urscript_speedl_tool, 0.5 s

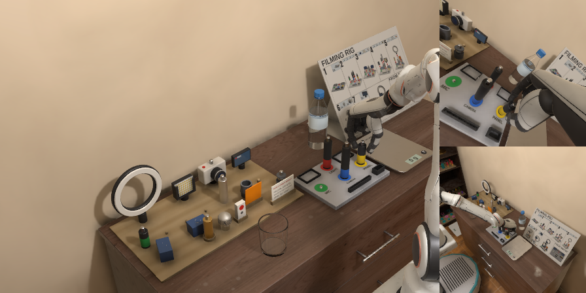R 383 976 1423, 1 100 0, -63 1 78, 13, tips 16 43 176, 28 90 178, 10 63 98, -14 59 88, -31 57 79. Base. Camera 1862, -4 55 83, 100 7 0

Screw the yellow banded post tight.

speedl(in_tool([0.000, 0.000, 0.000, 0.00, 0.00, 0.00]), a=5)
rq_move(255)
set_thumb([0.002, 0.028, -0.002])
set_index([0.001, -0.028, -0.004])
set_middle([0.000, 0.000, 0.000])
set_ring([0.000, 0.000, 0.000])
set_little([0.000, 0.000, 0.000])
set_base([0.000, 0.000, 0.000])
